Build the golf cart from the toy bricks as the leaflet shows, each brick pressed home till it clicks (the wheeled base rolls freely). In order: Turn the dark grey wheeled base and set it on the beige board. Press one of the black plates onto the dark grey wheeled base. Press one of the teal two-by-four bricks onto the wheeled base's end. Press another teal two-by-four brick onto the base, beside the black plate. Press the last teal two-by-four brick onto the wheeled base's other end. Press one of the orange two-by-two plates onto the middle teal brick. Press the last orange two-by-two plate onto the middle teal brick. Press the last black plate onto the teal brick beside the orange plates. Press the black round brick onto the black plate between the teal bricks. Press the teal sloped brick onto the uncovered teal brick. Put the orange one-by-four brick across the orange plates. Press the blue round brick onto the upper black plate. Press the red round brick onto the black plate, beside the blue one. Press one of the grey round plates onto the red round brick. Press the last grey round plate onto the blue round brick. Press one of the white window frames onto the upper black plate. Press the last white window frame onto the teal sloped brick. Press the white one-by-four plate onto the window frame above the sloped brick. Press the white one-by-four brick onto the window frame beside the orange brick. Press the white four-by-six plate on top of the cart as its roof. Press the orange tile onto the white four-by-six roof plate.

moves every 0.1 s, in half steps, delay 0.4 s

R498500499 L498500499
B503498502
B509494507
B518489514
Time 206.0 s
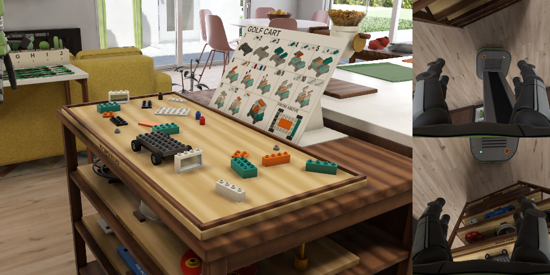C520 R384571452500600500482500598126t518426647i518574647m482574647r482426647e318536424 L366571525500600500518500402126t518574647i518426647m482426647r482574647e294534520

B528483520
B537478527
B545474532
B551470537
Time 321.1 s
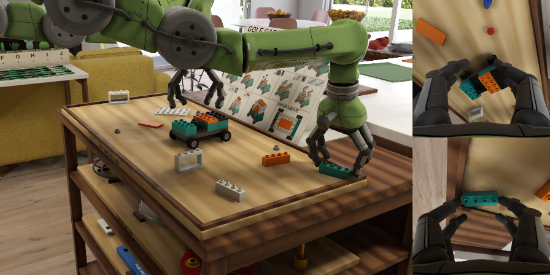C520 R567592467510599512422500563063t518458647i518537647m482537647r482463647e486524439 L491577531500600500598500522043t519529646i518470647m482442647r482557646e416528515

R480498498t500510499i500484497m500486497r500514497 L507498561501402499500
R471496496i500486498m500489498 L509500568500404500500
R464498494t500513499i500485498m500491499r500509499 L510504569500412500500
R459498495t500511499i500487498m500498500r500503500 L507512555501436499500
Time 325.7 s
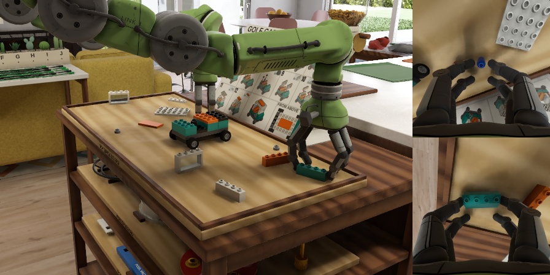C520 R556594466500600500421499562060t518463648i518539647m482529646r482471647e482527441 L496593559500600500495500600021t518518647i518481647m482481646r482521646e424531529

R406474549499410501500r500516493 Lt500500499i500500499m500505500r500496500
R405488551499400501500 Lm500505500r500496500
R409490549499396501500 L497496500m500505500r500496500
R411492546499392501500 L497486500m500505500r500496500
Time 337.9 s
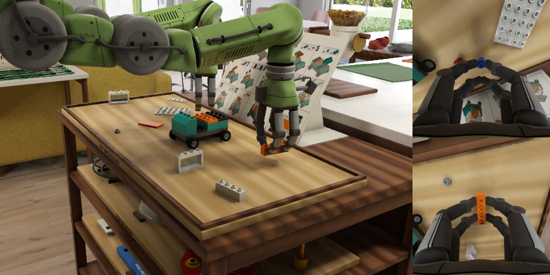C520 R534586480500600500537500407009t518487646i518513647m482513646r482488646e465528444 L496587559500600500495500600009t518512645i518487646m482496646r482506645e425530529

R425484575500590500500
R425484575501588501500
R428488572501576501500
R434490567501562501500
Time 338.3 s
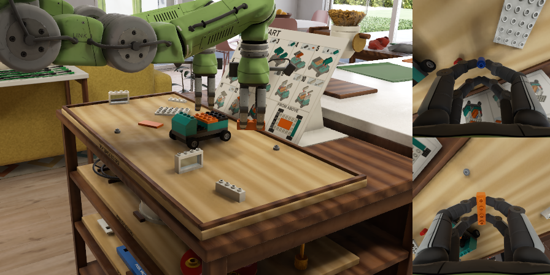C520 R521578494500600500486500401009t518488646i518513646m482513646r482488646e458529450 L496587559500600500495500600009t518512645i518487646m482496646r482506645e425530529

R451502547500540503500
R471510528500520500500
R486510512500506500500
hold
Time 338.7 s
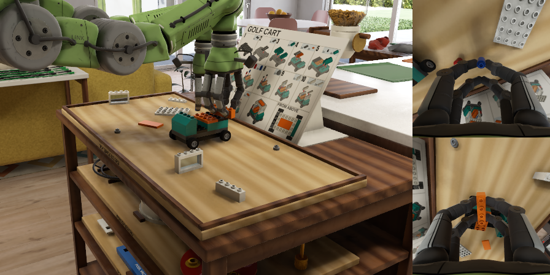C520 R505575510501600500431500428009t518488646i518513646m482513646r482488646e452532457 L496587559500600500495500600009t518512645i518487646m482496646r482506645e425530529

R498498496501500501500
hold
hold
hold
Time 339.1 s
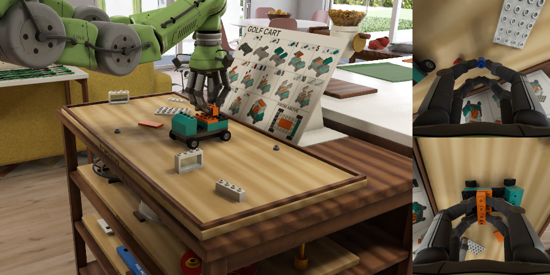C520 R498577518500600499418500442009t518488646i518513646m482513646r482488646e450533460 L496587560500600500495500600009t518512645i518487646m482496646r482506645e425530529

hold
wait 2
R497504500500498500500
R499508501
R499508499
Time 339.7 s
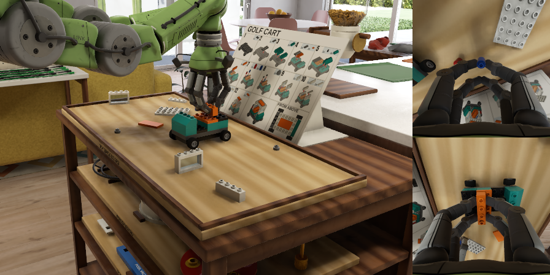C520 R498577518500600500418500443009t518488646i518513646m482513646r482488646e450533460 L496587559500600500495500600009t518512645i518487646m482496646r482506645e425530529

R500506497 Lt500473485i500540473
R499504499
R496502502
hold
R496504499
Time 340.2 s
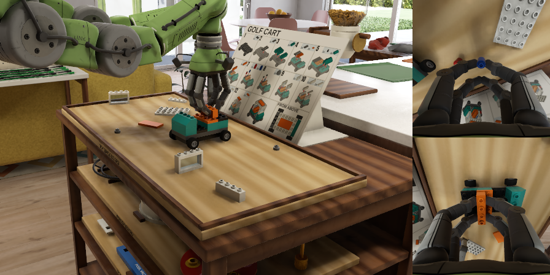C520 R498578518500600500419500442009t518488646i518513646m482513646r482488646e450534460 L496587559500600500495500600009t518512645i518487646m482496646r482506645e425530529

R497510497
R496516496
R496522496
R496522496
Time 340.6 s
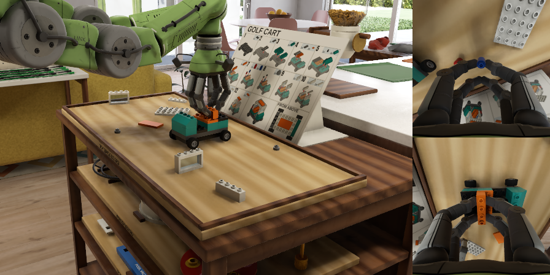C520 R498578518500600500419500442009t518488646i518513646m482513646r482488646e450534460 L496587559500600500495500600009t518512645i518487646m482496646r482506645e425530529

R494528495t500524487i500465479m500466480r500533480
R494532495
Rt500525487i500464478m500465479r500534479
R494530495t500526486i500463477m500464478r500536478
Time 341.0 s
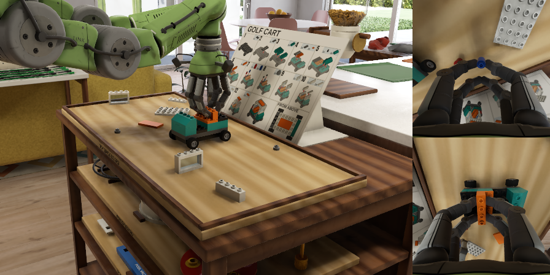C520 R498579518501600500419501442009t518488646i518513646m482513646r482488646e450535460 L495587559500600500495500600009t518512645i518487646m482496646r482506645e425530529

R496518496t500527485i500462476m500463477r500536476
R497506497
R499504499
hold
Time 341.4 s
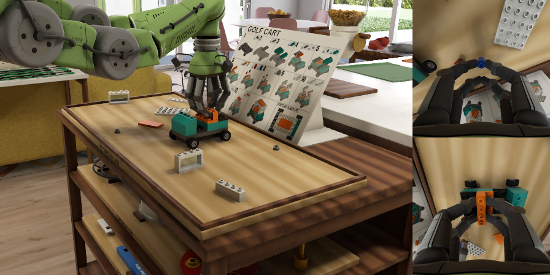C520 R498579518502600501419502442008t519488645i518512646m482513646r482488646e450535460 L495587559500600500495500600009t518512645i518487646m482496646r482506645e425529529

hold
hold
hold
hold
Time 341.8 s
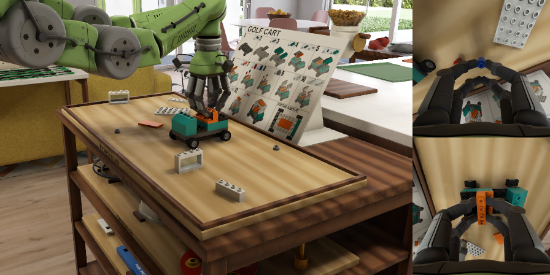C520 R499579518500600500419500442009t519488646i518513646m482513646r482488646e450534460 L496587560500600500495500600009t518512645i518487646m482496646r482506645e425530529

hold
hold
hold
hold
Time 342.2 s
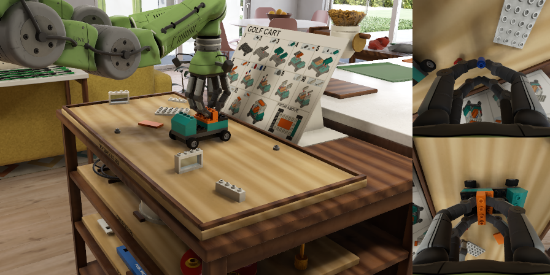C520 R498579518500600500419500442009t519488646i518513646m482513646r482488646e450535460 L496587559500600500495500600009t518512645i518487646m482496646r482506645e425530529

R496516496
R494528495500500500500
R491536492503500497500
R490540491504500496500
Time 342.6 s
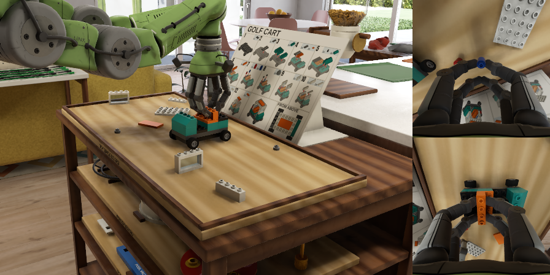C520 R498579518500600500419500442009t519488646i518513646m482513646r482488646e450534460 L496587559500600500495500600009t518512645i518487646m482496646r482506645e425530529

R494540492496500507500
R498540496489500517500t500528484i500461475m500463476r500538475
R498540496493500513500t500529484i500460474m500462475r500539474
R493536493500500503500t500528484i500459473
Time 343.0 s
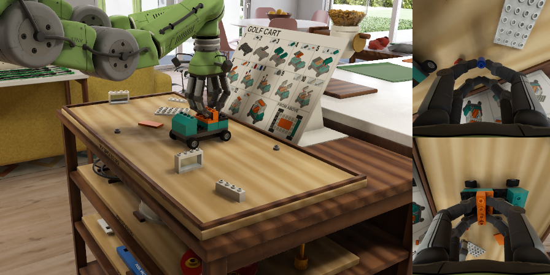C520 R498579518504600502419505442008t519488646i518512645m482512645r482488646e448537459 L495587559500600500495500600009t518512645i518487646m482496646r482506645e425529529

R493522493m500461474
R494506495
R497504497
R499504499
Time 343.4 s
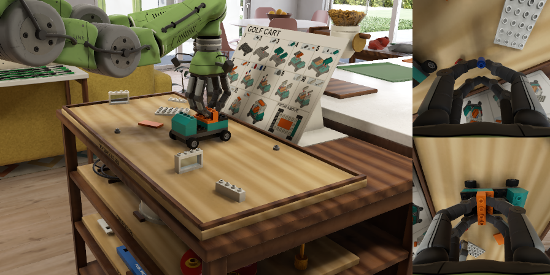C520 R499580518501600500419500441008t519488645i518513646m482513645r482488645e451534461 L495587559500600500495500600009t518512645i518487646m482496646r482506645e425529529

hold
hold
hold
hold
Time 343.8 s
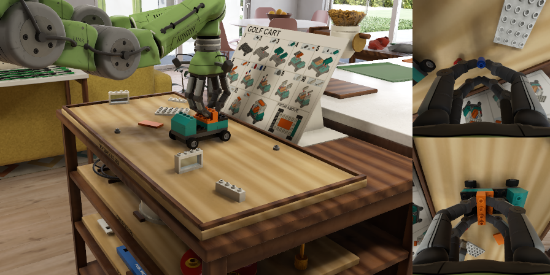C520 R498579518501600500419500441008t519488645i518513646m482513645r482488645e450535460 L496587559500600500495500600009t518512645i518487646m482496646r482506645e425530529

hold
R499502499t500526486i500462476m500464478r500536477 L499498499
R499498499t500512495i500481492m500482492r500518492
Rt500499500i500499500m500499500r500501500
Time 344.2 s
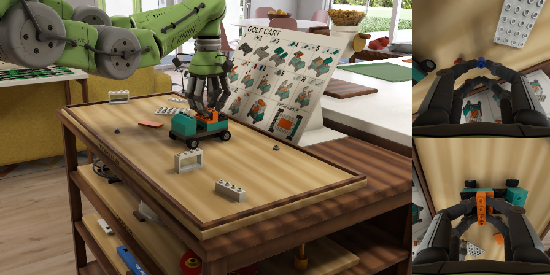C520 R498579518501600500419500441008t519488645i518513646m482513645r482488645e450535460 L496587559500600500495500600009t518512645i518487646m482496646r482506645e425530529

Ri500501500m500501500r500499500
Rt500499500i500502500m500501500r500499500
R497498497t500499500i500502500m500502500r500498500 L497494497
R495480493t500497500i500503500m500503500r500497500 L501482493
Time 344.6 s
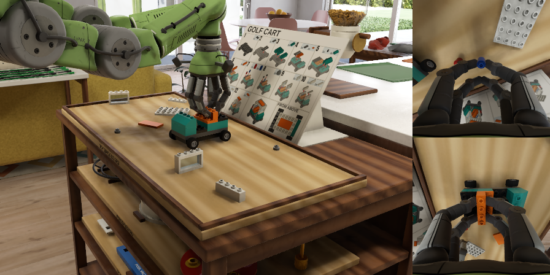C520 R498579518500600500419500441009t519487645i518513646m482513646r482487646e450534460 L496587559500600500495500600009t518512645i518487646m482496646r482506645e425530529

R491462483t500489500i500512500m500511500r500488500 L504470484500496500500
R477462454500502500500t500489500i500512500r500488500 L514464458500486500500
R463474425500504500500i500509500r500491500 L524466432500474500500
R456486406500506500500 L530472417500464500500
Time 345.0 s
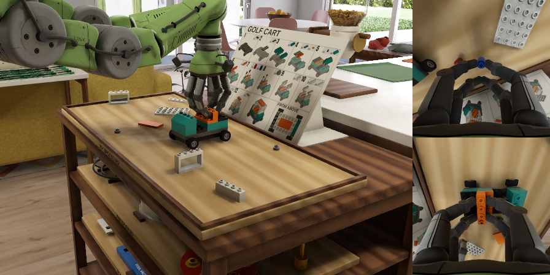C520 R498579518500600500419500441014t519485646i518515646m482515646r482485646e450534460 L496587559500600500495500600009t518512645i518487646m482496646r482506645e425530529

R453496400499506501500 L533478411500458500500
R453506403499504501500t500499501e441486422 L534480409500456500500e516494479
R458512413499504501500m500501501 L534482412500458500500
R469522436 L532486418500462500500
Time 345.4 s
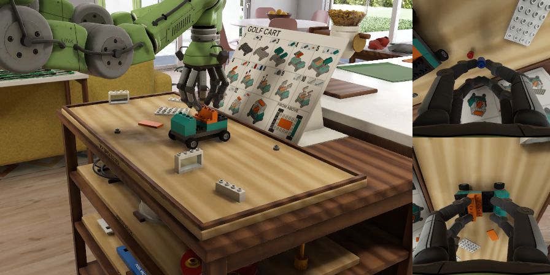C520 R493572507501600501418501443036t519474646i518526646m482525646r482474646e443534449 L500580549500600500482500598009t518512645i518487646m482496646r482506645e428527524

R481528461 L528492425500470500500
R491520483 L520502448499482499500
R496508496497500500500 L511510470499492499500
L501508487
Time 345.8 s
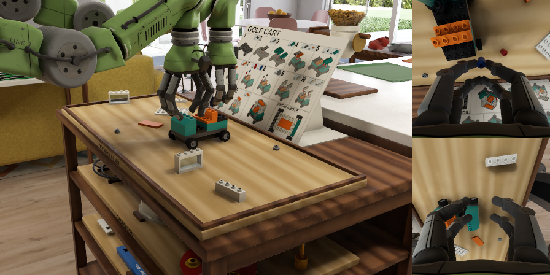C520 R485573490501600502416501446038t519473647i518527646m482526646r482473646e433534436 L507576533500600500455500590009t518512645i518487646m482496646r482506645e432526517

L497500497
hold
hold
hold
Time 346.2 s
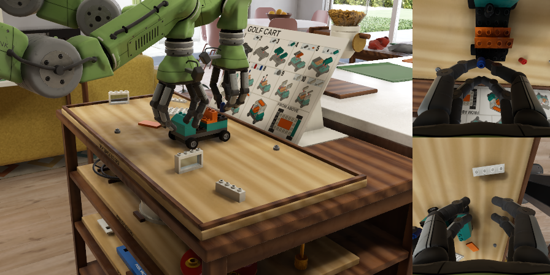C520 R483577484500600501416500446038t519473647i518527646m482527647r482473646e430536433 L512577521499600500442499582009t518512645i518487646m482496646r482506645e436523512

hold
hold
hold
hold
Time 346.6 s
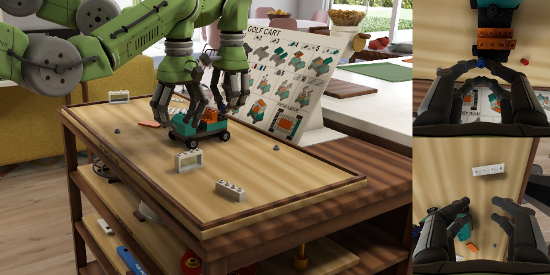C520 R483577485500600500416500446038t519473647i518527646m482527647r482473646e430536433 L512577520500600500442500582009t518512645i518487646m482496646r482506645e436523512

L497502500500498500500
L496504499
L496506499500498500500
L499504499
L496502502
L494502503
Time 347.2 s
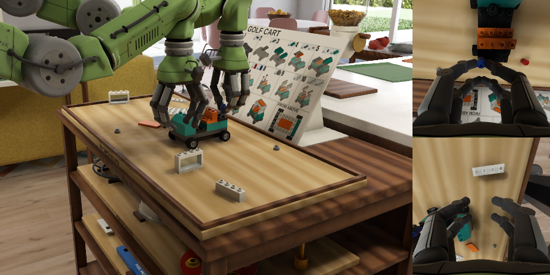C520 R483577485500600500416500446038t519473647i518527646m482527647r482473646e430536433 L512577521500600500442500581009t518512645i518487646m482496646r482506645e436523512

hold
L497502500
L496504499
L496506499
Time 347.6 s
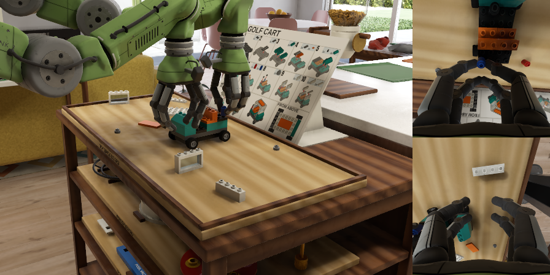C520 R483577485500600500416500446038t519473647i518527646m482527647r482473646e430536433 L512578521499600500441500581009t518512645i518487646m482496646r482506645e435524512

hold
hold
hold
hold
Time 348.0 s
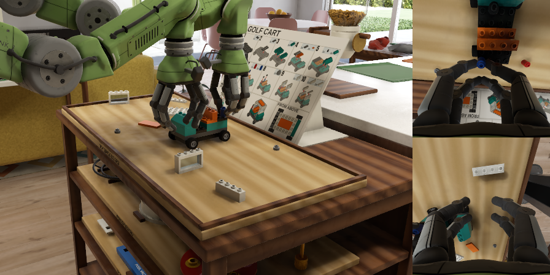C520 R483577485500600500416500446038t519473647i518527646m482527647r482473646e430536433 L512579521500600500441500581009t518512645i518487646m482496646r482506645e435524512

hold
L496504499
hold
hold
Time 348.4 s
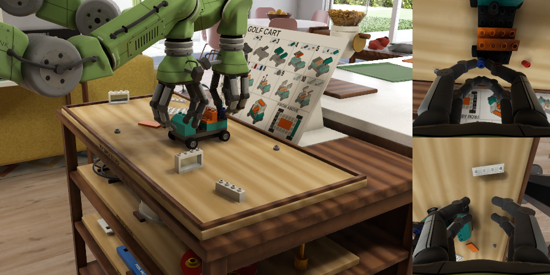C520 R483577485500600500416500446038t519473647i518527646m482527647r482473646e430536433 L512579521500600500441500581009t518512645i518487646m482496646r482506645e435524512

L497504500
hold
hold
L496506499
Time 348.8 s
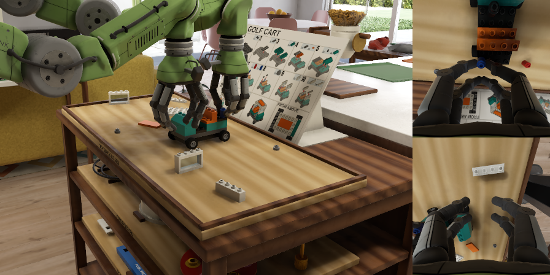C520 R483577485500600500416500446038t519473647i518527646m482527647r482473646e430536433 L512579521500600500441500581009t518512645i518487646m482496646r482506645e435524512

hold
hold
hold
hold
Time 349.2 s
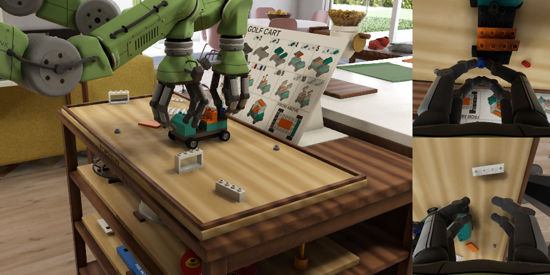C520 R483577485500600500416500446038t519473647i518527646m482527647r482473646e430536433 L512579521500600500441500581009t518512645i518487646m482496646r482506645e435524512

L497500500t500481491i500530483m500530481r500472482
L497494500t500494498i500510497m500510496r500491496
Lt500501500i500499500m500499500r500501500
Lt500501500r500501500
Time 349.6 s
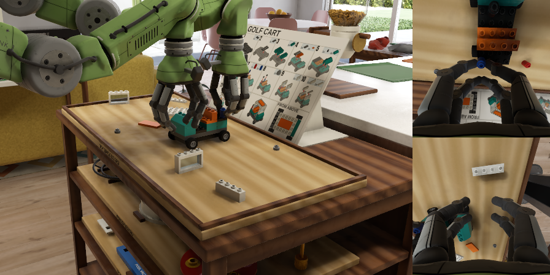C520 R482577485500600500416500446038t519473647i518527646m482527647r482473646e430536433 L512579521500600500441500581009t518512645i518487646m482496646r482506645e435524512

Lt500501499i500498499m500498499r500501499
L496494499t500501499m500498499r500501499
L497486500t500506500i500494500m500492500r500508500
L497478500t500509501i500493501m500486501r500512501
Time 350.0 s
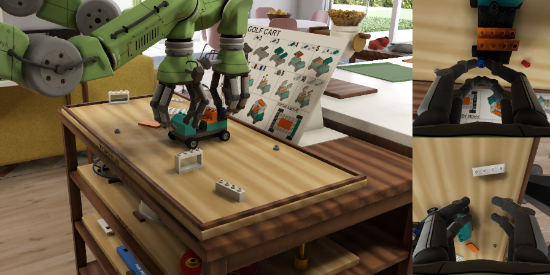C520 R483577485500600500416500446038t519473647i518527646m482527647r482473646e430536433 L512579521499600500441500581011t518513646i518486646m482495647r482507646e435524512

L497472500t500507501i500494501m500487501
L497474500t500502501i500498501
L497484500t500499500r500503500
Li500501500
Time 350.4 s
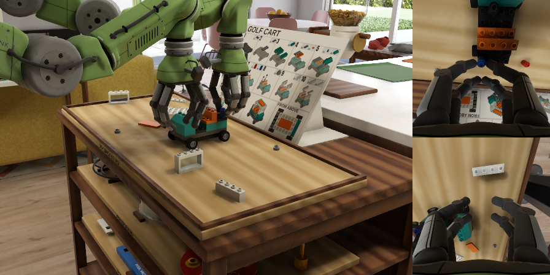C520 R483577485500600500416500446038t519473647i518527646m482527647r482473646e430536433 L512578520500600500441500581017t518516645i518484646m482492646r482510645e435524512

Lt500499500
hold
R500498497
R514496485
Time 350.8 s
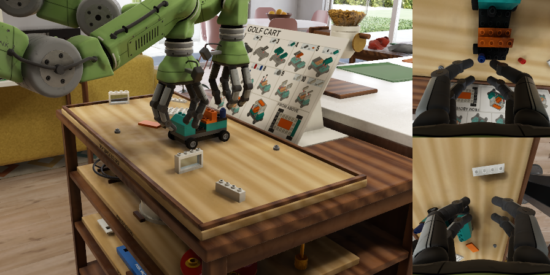C520 R483577485500600500416500446038t519473647i518527646m482527647r482473646e430536433 L512573521500600500441500581028t518522647i518478647m482480647r482520647e436522512

R531494469
R552490450
R564488436
R569488430
R568492432
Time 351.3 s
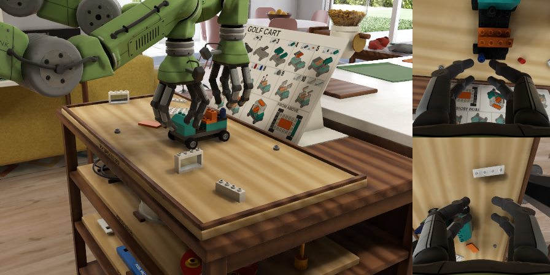C520 R484577483500600500416500446038t519473647i518527646m482527647r482473646e430536432 L512573521500600500441500581026t518521647i518479647m482479647r482521646e436522512

R550506448
R530516468
R512512487
hold
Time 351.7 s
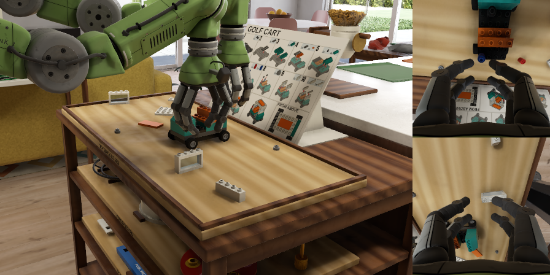C520 R499574469500600501416500446038t519473647i518527646m482527647r482473646e436533431 L512573521500600500441500581026t518521647i518479647m482479647r482521646e436522512

hold
hold
hold
R497500500
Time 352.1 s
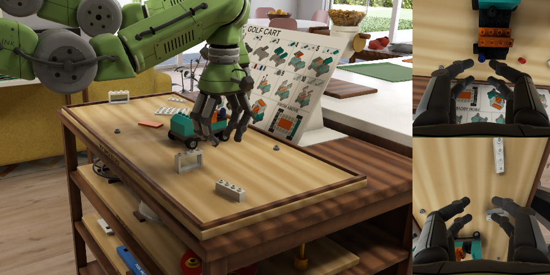C520 R505577463499600500416500446038t519473647i518527646m482527647r482473646e438534430 L512573520500600500441500581026t518521647i518479647m482479647r482521646e436522512

L493498490
L485496472
L476498459499500501500
L474498454
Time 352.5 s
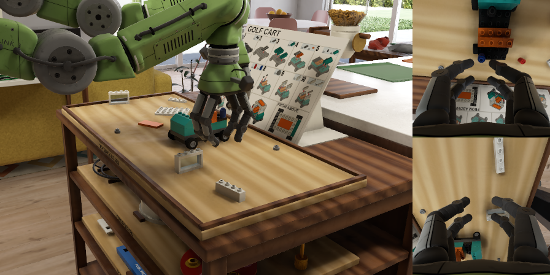C520 R505577463500600500416500446038t519473647i518527646m482527647r482473646e438534430 L512573520500600500441500581026t518521647i518479647m482479647r482521646e436522512

L480500465499500501500
L488502484
L494508497
L496516502
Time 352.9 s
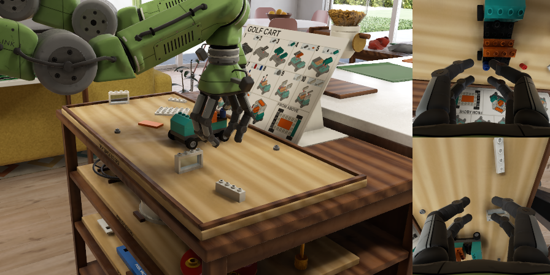C520 R505577463500600500416500446038t519473647i518527646m482527647r482473646e438534430 L508573513499600499441500581026t518521647i518479647m482479647r482521646e433526508

L494518500
L490524499r500501501
L490526499
L493526499r500503502
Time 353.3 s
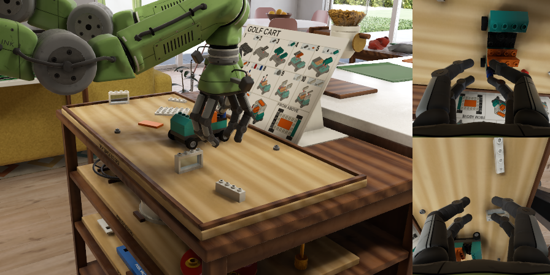C520 R505577463500600500416500446038t519473647i518527646m482527647r482473646e438534430 L507574511499600499441500581026t518521646i518479647m482479647r482520646e432527507

L497520500t500502502
L499510499t500503502r500504503
L499500499
L497496500
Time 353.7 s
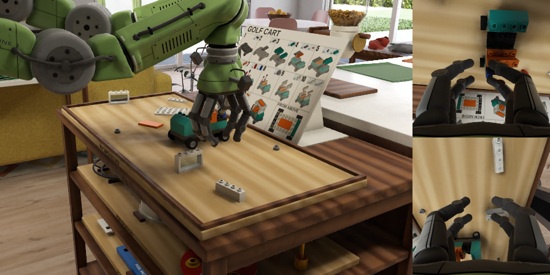C520 R504577463500600500416500446038t519473647i518527646m482527647r482473646e438534430 L507575511500600500441500581024t518519645i518479647m482479647r482519645e432527507

L494494500r500503502
Lt500499500
hold
Lt500499499r500501500
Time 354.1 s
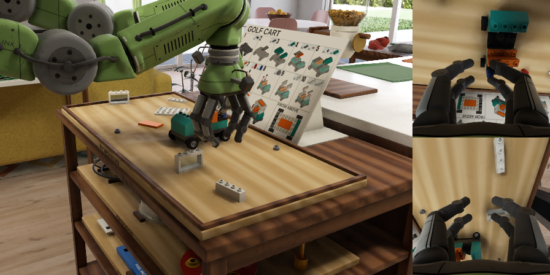C520 R505577463500600500416500446038t519473647i518527646m482527647r482473646e438534431 L507574511499600500441499581027t518522647i518479647m482479647r482521647e433527507

Lr500499499
L499496501
R497496500 Lr500498499
L493486502r500499499
